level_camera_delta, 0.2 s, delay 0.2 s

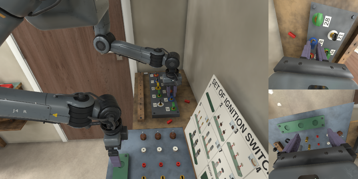R -114 544 369, 0 100 0, 2 0 100, 94. L 150 609 756, 1 100 1, -100 1 3, 22. Base. Camera 652, -6 59 80, 99 10 0

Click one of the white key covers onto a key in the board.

R500500500 L504468484502535499500 B500500500
